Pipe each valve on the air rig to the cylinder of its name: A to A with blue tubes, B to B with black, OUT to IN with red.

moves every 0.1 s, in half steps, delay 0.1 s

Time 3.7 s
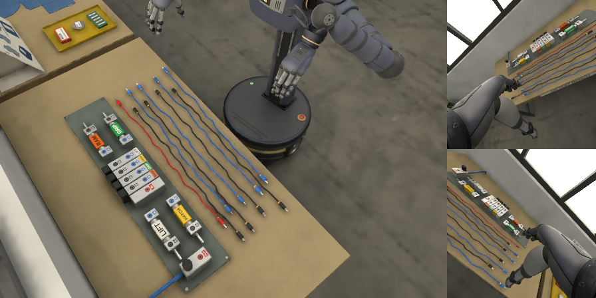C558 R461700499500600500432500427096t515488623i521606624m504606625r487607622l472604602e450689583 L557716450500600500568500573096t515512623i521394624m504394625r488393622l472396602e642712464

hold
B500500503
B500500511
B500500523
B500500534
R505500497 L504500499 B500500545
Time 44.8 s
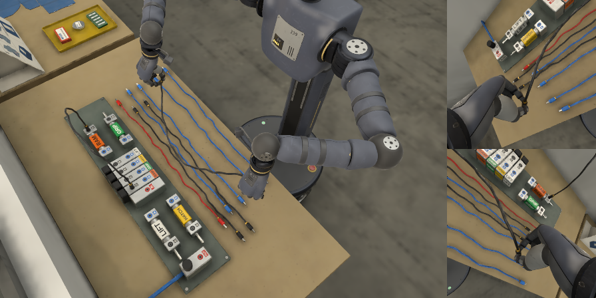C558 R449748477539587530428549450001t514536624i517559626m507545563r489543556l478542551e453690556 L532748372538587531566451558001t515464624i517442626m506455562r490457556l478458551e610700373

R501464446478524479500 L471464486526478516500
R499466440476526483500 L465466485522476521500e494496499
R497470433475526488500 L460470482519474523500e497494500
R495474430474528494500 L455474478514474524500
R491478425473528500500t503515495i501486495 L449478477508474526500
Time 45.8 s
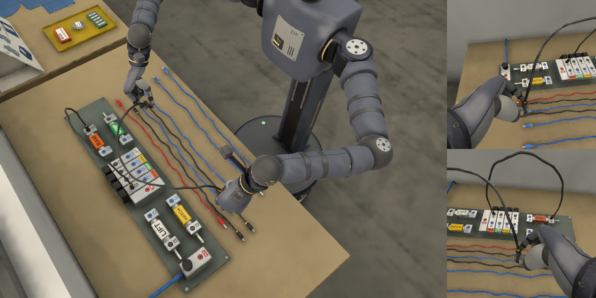C558 R441736436544583467412534469000t516536624i516559626m507545563r489543556l478542551e452691541 L502737359480582553555465576001t515464624i517442626m506455562r490457556l478458551e603702373

R434516420482524520500t503525490i505476490e503504439 L409522444484478523500t503478492i503521491e446510504
R428522426484524523500t503527488i505473487 L411528443481480521500t504476490i505524489
R426530430488522525500t503529486i505470485 L414536443479482519500t504474488i505527487
R428538433488522525500i506470486 L415544445478482518500t505471486i506529485
R433554440488522525500 L422558448478482518500t504471487
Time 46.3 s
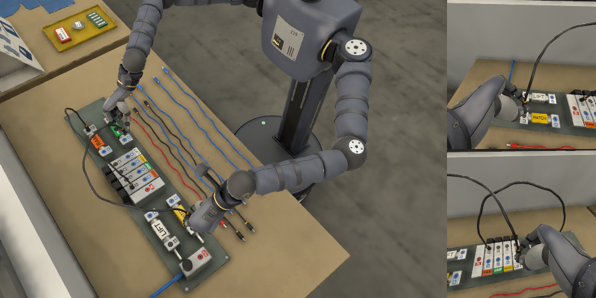C558 R422743416519584449402513485000t515538624i516559626m507545563r489543556l478542551e454695523 L478745343456583535545487588000t515463624i516442626m506455562r490457556l478458551e586707376

R442568448487520526500t504529487 L433574457478482518500
R463582468489516522500e517544454 L457588474482484515500
R484588487490512517500 L480590489486490515500
R496570498492508513500 L496570498490494510500
R501546502496506508500 L500546500495496506500
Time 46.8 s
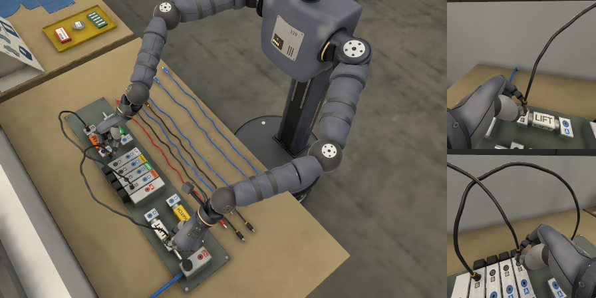C558 R412763408498580440400496497000t515537624i516559626m507545563r489543556l478542551e458708513 L467766336443580518536504593000t515464624i516442625m506455562r490457556l478458551e578718381

R498518501t503522491i505477490 L500520500t503478491i504522490r500499499e498506501
Rt502514495i503485494r500501499 Lt502486495i502514495l500500499
R500500500i503485495
hold
Rt501514495
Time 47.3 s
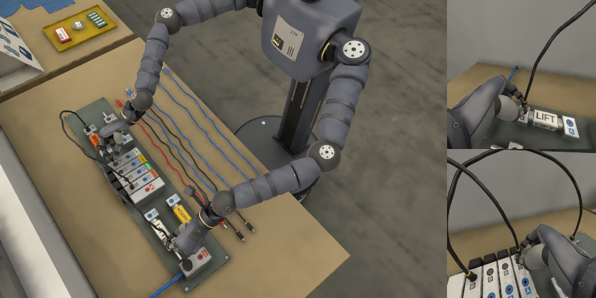C558 R412765408496580440400494499000t515537624i516560626m507545563r490543555l478542551e459710513 L467768336442580517535506594001t515464624i516442626m506455562r490457555l478458550e578719381

hold
hold
R503504500t502514495i502483494 L500504500i503516494
R504508499t502515495i502482493 L502508499t502485495
R504514499 L500514500t502484495i503517494
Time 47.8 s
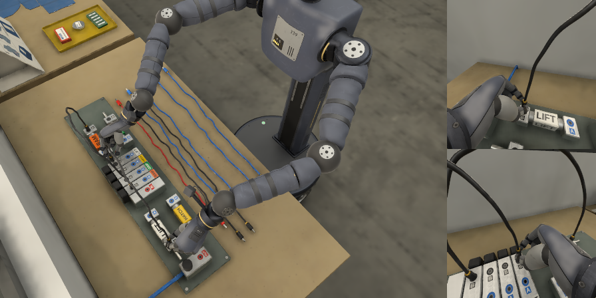C558 R413766408496580440400494498000t514537624i516559626m507545563r490543555l478542551e459710513 L467769336442580517535506594001t515464624i516442626m506455562r490457555l478458550e577719381

R503516500 L500516500
R503516500 L500514500
R503512500 L501510502
L501508502
R500504500 Lt503482494i503518493
